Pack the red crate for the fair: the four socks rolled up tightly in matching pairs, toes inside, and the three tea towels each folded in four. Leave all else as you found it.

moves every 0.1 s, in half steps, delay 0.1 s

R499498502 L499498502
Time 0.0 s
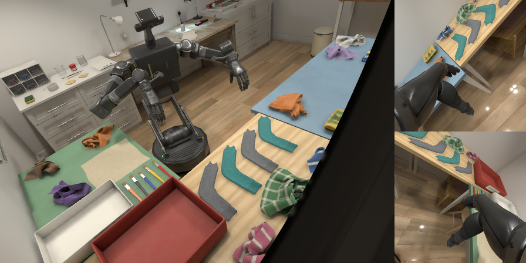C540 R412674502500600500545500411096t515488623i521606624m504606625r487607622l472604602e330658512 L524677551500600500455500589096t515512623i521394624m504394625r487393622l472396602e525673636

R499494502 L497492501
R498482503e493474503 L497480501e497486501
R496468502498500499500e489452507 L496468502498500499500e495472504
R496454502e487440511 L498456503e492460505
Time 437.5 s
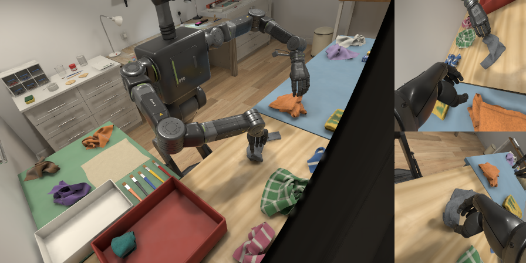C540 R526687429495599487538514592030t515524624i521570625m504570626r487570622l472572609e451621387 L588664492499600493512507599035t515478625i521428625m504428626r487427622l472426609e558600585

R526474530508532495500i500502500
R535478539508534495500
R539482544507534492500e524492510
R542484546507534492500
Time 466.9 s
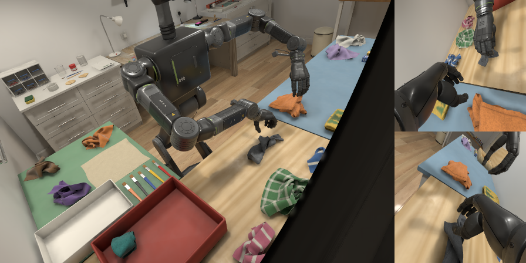C540 R543689462507600504580493560038t515521624i521573626m504573625r487574622l473576609e460630398 L588664492499600493512507599035t515478625i521428625m504428626r487427622l472426609e558600585

hold
hold
R498502499502494501500t500501500i500499500m500499500r500499500l500499500
R497508498499486502500
R498514499500478500500
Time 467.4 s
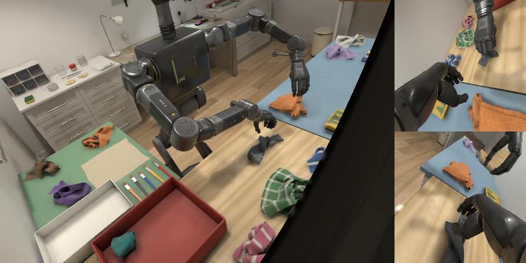C540 R543690462506600504578493562037t515521624i521573626m504573625r487574622l473575609e460630398 L588664492499600493512507599035t515478625i521428625m504428626r487427622l472426609e558600585

R498520499500472500500
R498526499500468500500
R498530499500468500500
R498532499500476500500
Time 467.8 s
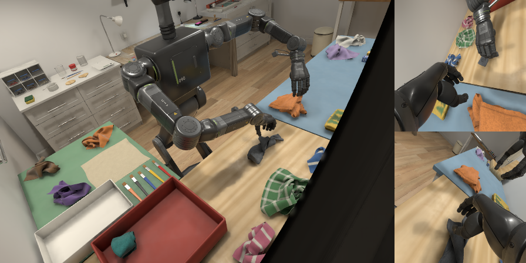C540 R543695462504600505563493577036t515521624i521572626m504573625r487573622l473575609e462630400 L588664492499600493512507599035t515478625i521428625m504428626r487427622l472426609e558600585

R498532499500486500500
R498528499500492500500
R497520501501494498500t500502500i500497500m500497500r500497500l500498500
R497510498502498497500t500503500m500499500r500494500l500494500
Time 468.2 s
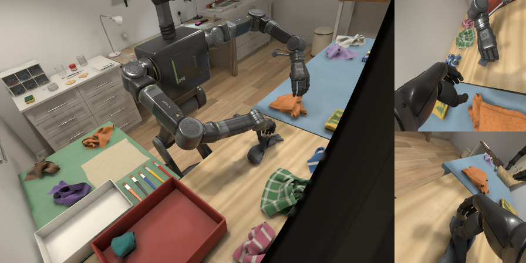C540 R543702462504600506555493583036t515521624i521572626m504573625r487573622l473575609e463635404 L588664492499600493512507599035t515478625i521428625m504428626r487427622l472426609e558600585

R494508494504500498500t500508499i500496499m500498499r500494500
R492508493505500496500t500503500i500497500m500497500r500497500l500497500
R494508494507500497500t500503500i500495500m500495500r500497500l500497500
R494508494507500497500t500502501
